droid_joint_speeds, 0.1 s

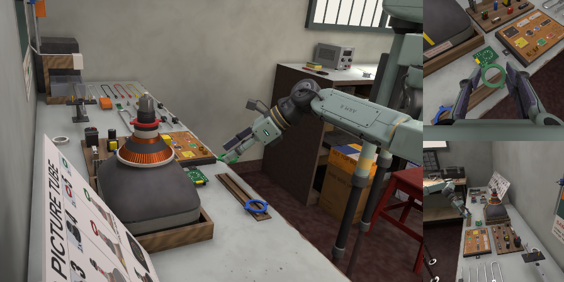R joints -30 91 87 138 125 64 -59, 568 -350 851, 37 -60 -71, -84 -54 0, 50. Torso joints 592. Base. Camera 1204 147 1209, -69 -62 -38, -69 72 8

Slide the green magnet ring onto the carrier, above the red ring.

[0.04, 0.30, -0.58, -0.27, -0.71, 0.15, 0.21, 0.62, -0.001, 0.000, 0.000, 0.00]
